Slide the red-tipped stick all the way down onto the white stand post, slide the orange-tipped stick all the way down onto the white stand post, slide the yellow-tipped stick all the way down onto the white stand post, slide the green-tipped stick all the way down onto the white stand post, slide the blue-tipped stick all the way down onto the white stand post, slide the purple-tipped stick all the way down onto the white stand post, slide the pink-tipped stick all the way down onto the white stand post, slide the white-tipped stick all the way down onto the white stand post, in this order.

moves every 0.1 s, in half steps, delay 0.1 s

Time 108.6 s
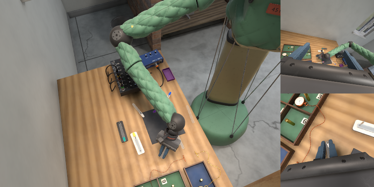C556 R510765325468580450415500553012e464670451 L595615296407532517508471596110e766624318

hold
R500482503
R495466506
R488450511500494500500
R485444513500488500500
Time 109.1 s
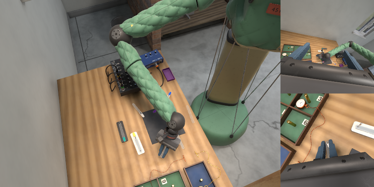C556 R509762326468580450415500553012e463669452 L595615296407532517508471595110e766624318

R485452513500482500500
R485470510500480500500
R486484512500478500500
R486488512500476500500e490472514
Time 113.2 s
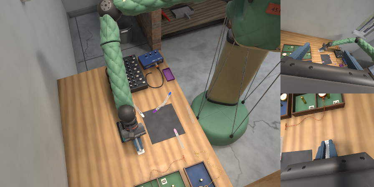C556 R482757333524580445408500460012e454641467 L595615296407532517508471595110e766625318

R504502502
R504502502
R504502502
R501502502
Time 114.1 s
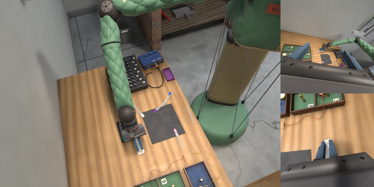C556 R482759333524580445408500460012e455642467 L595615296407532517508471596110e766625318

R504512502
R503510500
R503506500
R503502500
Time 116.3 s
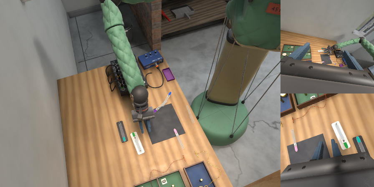C556 R491750356509585448401500483026e454634485 L595615296407532517508472596110e766625318

R558500611517548500500
R560500609516546498500
R562502615517548496500
R560506612517546496500
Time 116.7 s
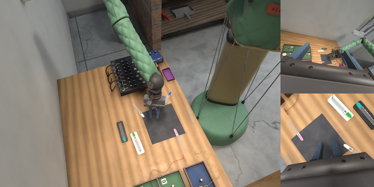C556 R503751378493591458401500517026e455631492 L595615296407532517508471596110e766625318

R557516609515542494500
R553524600511534495500
R541524576508520497500
R530518552504508499500
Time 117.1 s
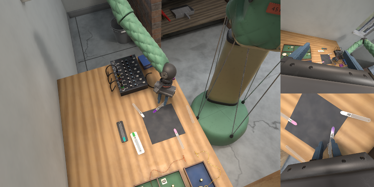C556 R513754398486594469410501543026e455631496 L595615296407532517508471596110e765625318

R516508526
hold
R502498503
hold
R500500497500500500494
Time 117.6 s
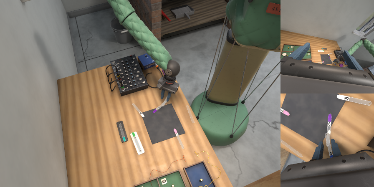C556 R518757407485595473412500548026e455631496 L595615296407532517508471596110e765625318

R492514486
R487526475
R491532477
R495528486
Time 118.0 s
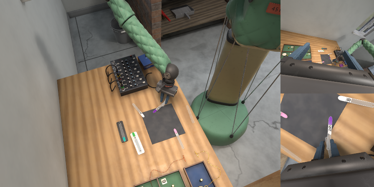C556 R516761403485595473412500548020e455634494 L595615296407532517508471596110e765625318

R499520496
R503510500
R502502503
hold
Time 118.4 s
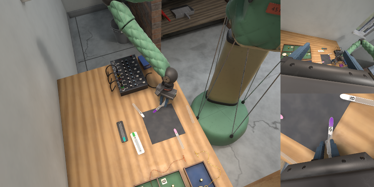C556 R515765402485595472412500548020e455637491 L595615296407532517508471596110e766625318

hold
hold
R502500503502500499497
hold
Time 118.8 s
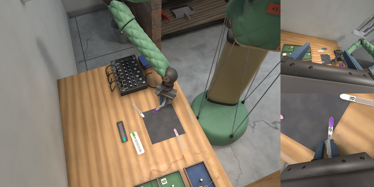C556 R515765402485595472412500548020e455637491 L595615296407532517508471596110e765625318

hold
R502500503501500502497
hold
R502500503500500500497
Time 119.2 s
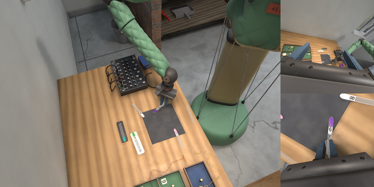C556 R515765402485595473412500548014e455637491 L595615296407532517508471596110e765625318

hold
hold
hold
hold
R502484499500500500496
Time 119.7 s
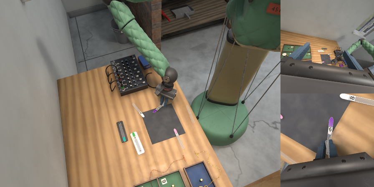C556 R515766402485595473412500548013e455637491 L595615296407532517508471596110e765625318

R497464492
R490442475500496500504
R481432459500490500500
R476450448500482500500
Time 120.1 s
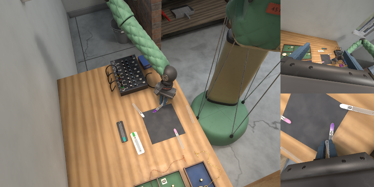C556 R514757399486595473411500546012e455634493 L595615296407532517508471596110e766625318

R474476442498476501500
R473494441498472501500
R474498442500472500500
R474498445500472500500
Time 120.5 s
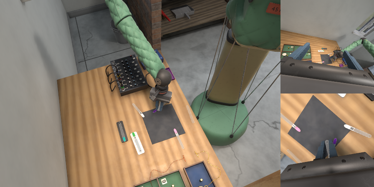C556 R508753386491595470405500530012e455632492 L595615296407532517508471596110e765625318

R474498445498470501500
R475498447498470501500
R477498447500472500500
R476498446500472500500
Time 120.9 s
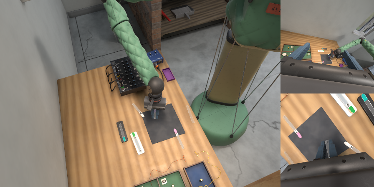C556 R502753374497595469400500509012e455634488 L595615296407532517508471596110e766625318

R474498445500472500500e497514458
R475500447498472501500
R475498444498470501500
R476500448500470500500
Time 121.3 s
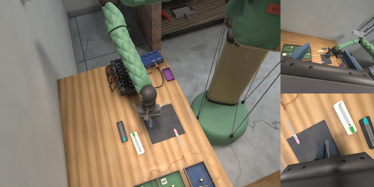C556 R497754364503595469400500491012e454637482 L595615296407532517508471596110e766625318

R475498447500472500500
R471498442498474501500
R471498438498476501500
R472498444500482500500
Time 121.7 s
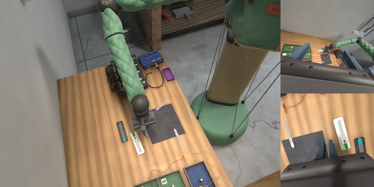C556 R491754352510595470405500470012e454640475 L595615296407532517508471596110e766625318

R479498453500490500500
R488498476
hold
hold
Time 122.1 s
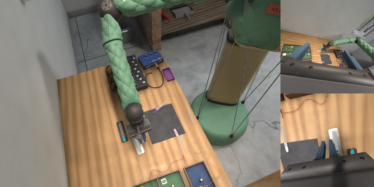C556 R486755342512595471408500462012e455643468 L595615295407532517508471595110e766625318

hold
R492498481
R483500458
R480502455
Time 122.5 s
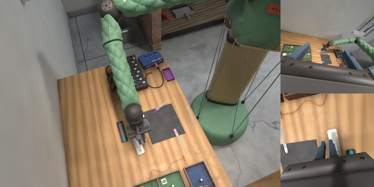C556 R485755341512595471408500462012e455644467 L595615296407532517508472596110e766625318

R488506469
R494506485
R500504497
R502504503
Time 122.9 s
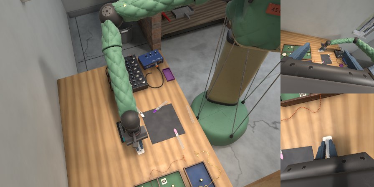C556 R482757333512595471408500462012e456647462 L595615295407532517508471595110e766625318

R502504503
R503502500
hold
hold
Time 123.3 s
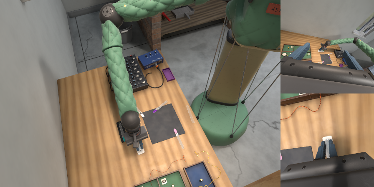C556 R482758334512595471408500462012e456647461 L595615296407532517508471596110e766625318

hold
R502498503
R502500503
R503504500
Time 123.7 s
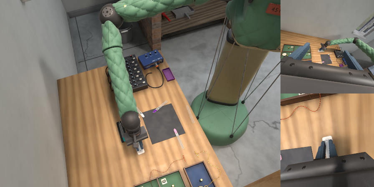C556 R482758334512595471408500462012e456647461 L595615296407532517508471595110e766625318

R503504500501498502500
R501504502
R501502502
Re502502482
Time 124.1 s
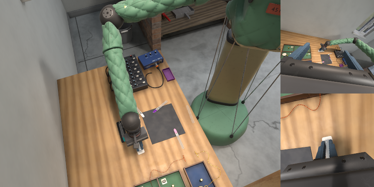C556 R482760334512595472408500461012e456648460 L595615296407532517508471596110e766625318

hold
hold
hold
R503504500
R503510500
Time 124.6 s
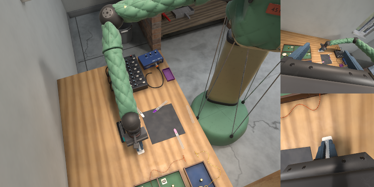C556 R482760334512595472408500461012e456647460 L595615296407532517508471596110e766625318

R504510502
R502508503
hold
hold
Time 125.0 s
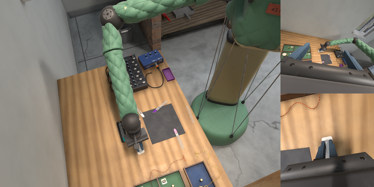C556 R482763334512595472408500461012e456648459 L595615296407532517508471596110e766625318

hold
R503496500500500500514
hold
hold
hold
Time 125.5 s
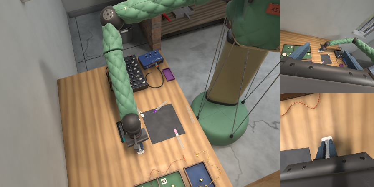C556 R482763334512595472408500461022e456649459 L595615296407532517508471596110e766625318

hold
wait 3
R500470510
R498442521498498501500
R512432548496482498500
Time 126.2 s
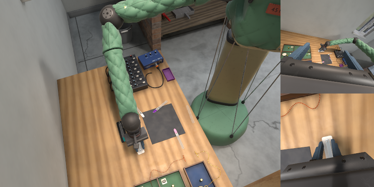C556 R481760335512595472408500461026e456648460 L595615295407532517508471595110e766625318

R529444572495462496500
R538468581494446495500
R541488576494436495500
R542500573494430492500
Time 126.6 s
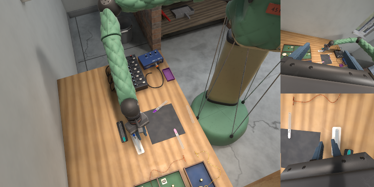C556 R487750349522594473423500436026e454640473 L595615296407532517508472596110e766625318

R541502572494430492500
R541500572496430491500 L503498500
R542500573497430490500
R540498574497430490500 L505496504
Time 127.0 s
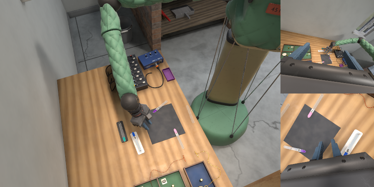C556 R495751364538591485464500407026e454637480 L595615295407532517508471595110e766625318

R539498576497432490500
R539498576500432490500e501508487
R538500574502430489500e499506481
R535502571505430489500
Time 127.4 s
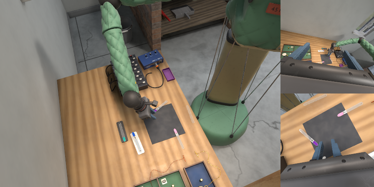C556 R503751379547588506513499401026e454636482 L595615296407532517508471596110e766625318

R534506572506432491500
R536512575506436491500
R539518576505442494500
R533520565505462497500
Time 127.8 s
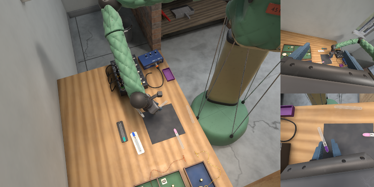C556 R510754395545584531558499419026e454638480 L595615296407532517508471595110e766625318

R525516549502482499500
R512508528
hold
R503498500
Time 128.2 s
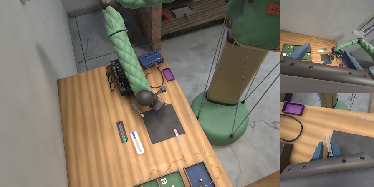C556 R514757403541583538568500427026e454639480 L595615296407532517508471596110e766625318

hold
hold
hold
R522508521500500500495
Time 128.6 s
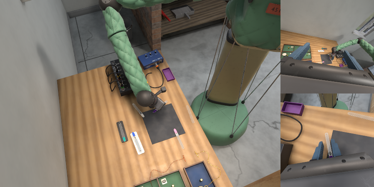C556 R514757403541583538568500427026e454640480 L595615296407532517508471595110e766625318

R541522537
R542532539
R527532525
R518526515500500500496
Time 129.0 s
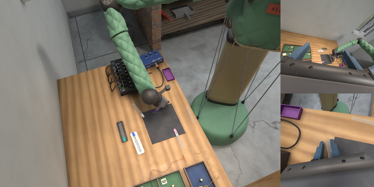C556 R520762409541583538568500427021e455641481 L595615296407532517508471596110e766625318

R508516504
R503506500
hold
hold
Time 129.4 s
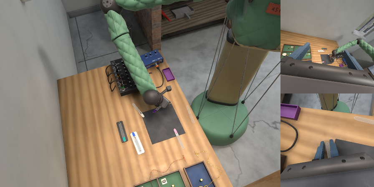C556 R522766410541583538568500427017e455643480 L595615296407532517508471596110e766625318

R501500502500500500497
R501500502500500500496
hold
R503500500498500501497
hold
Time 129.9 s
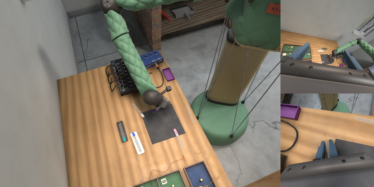C556 R521766410541583538568500427013e455643479 L595615296407532517508471596110e766625318

hold
R503500500500500500500
hold
hold
R502486499498500501496
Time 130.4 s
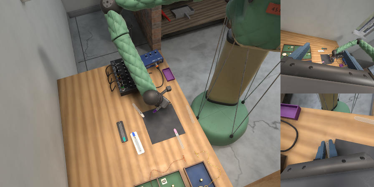C556 R521766410541583538568500427012e455643479 L595615296407532517508471596110e766625318

R498468494
R491440480500508500500
R485424464500516500500
R478442455500528500500
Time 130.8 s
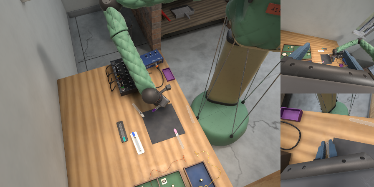C556 R520757406542583536565500424012e455640481 L595615296407532517508471595110e766625318

R477470450500536500500
R477490450500542500500
R480498455500542500500
R480500458500542500500
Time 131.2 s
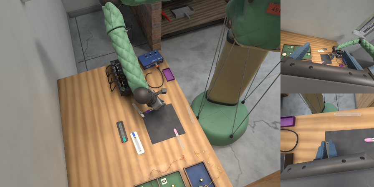C556 R515752396550583524543500410012e454637484 L595615296407532517508471596110e766625318

R483498458500542500500
R483498458498542501500
R482498457498542501500e499498491
R480498458498542501500
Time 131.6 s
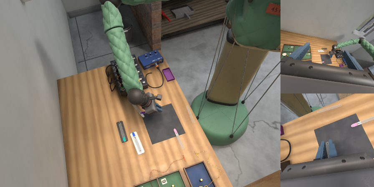C556 R511752387555583508514500401012e454636485 L595615296407532517508471596110e766625318

R479498456500542500500
R480500458500542500500
R480498458498542501500
R480498458498542501500
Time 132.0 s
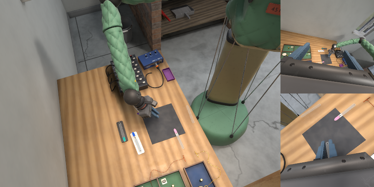C556 R506753377555583491483501401012e454635485 L595615296407532517508471596110e766625318

R480498458498542501500
R480498458498542501500
R480498458498542501500
R480498458500542500500
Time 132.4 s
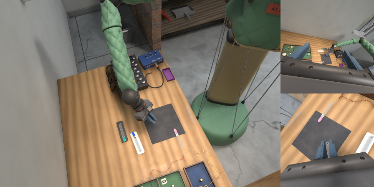C556 R501753368549583474454500411012e454635485 L595615296407532517508471596110e766625318

R480498458500542500500
R477498457498542501500
R477498457498542501500
R478498459498542501500
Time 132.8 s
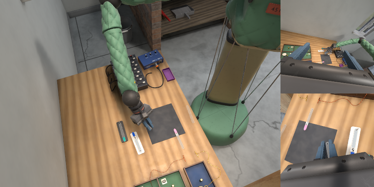C556 R496753358539583461429500430012e454636484 L595615296407532517508471596110e766625318

R477498457498542501500
R474498452500540500500
R472498446500536500500e500520456
R473498448500524500500e500516451
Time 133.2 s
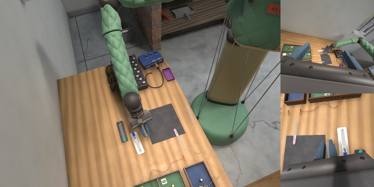C556 R490754348526583451412500453012e454638481 L595615296407532517508471596110e766625318

R478498459498512501500e501518460
R489498478501506502500
R498496494
hold
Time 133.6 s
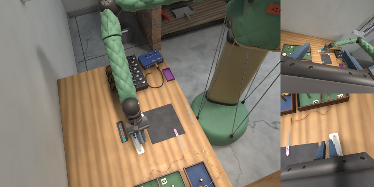C556 R486754341522583449408500461012e454640475 L595615295407532517508471595110e766625318

R504496502498500501500
R504496502
hold
R500496497
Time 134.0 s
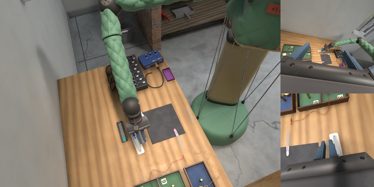C556 R486754341521583448408500462012e454640475 L595615296407532517508471596110e766625318

R492498479
R485498462
R486500459
R487502468
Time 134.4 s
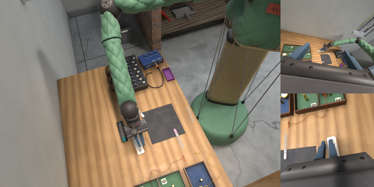C556 R484754335521583448408500461012e454642472 L595615296407532517508471596110e766625318

R494506485500500500500
R500506497
R502504503
R502504503
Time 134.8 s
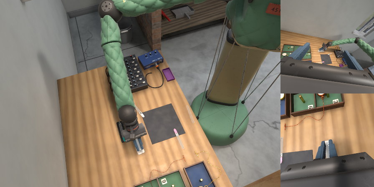C556 R482756332522583449408500461012e455644468 L595615296407532517508471596110e766625318

hold
R503498500
hold
R503496500
hold
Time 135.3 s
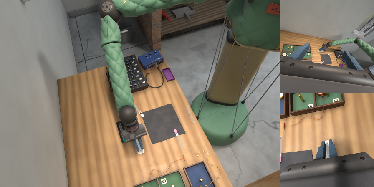C556 R482757332522583449408500461012e455644468 L595615296407532517508471596110e766625318

R504498502
R504502502
R503502500
R503502500
R503502500
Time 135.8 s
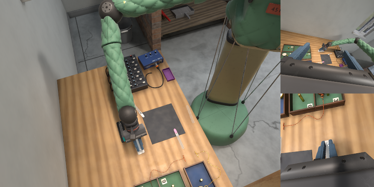C556 R482758332522583449408500461012e455645468 L595615296407532517508471596110e766625318

R503502500
R503500500
hold
hold
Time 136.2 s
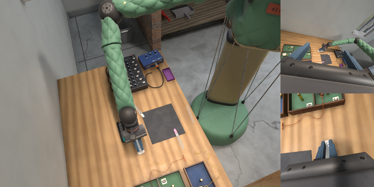C556 R482759332522583449408500461012e455645467 L595615296407532517508471596110e766625318

hold
R504498502
R504500502
hold
R501498502
R501498502
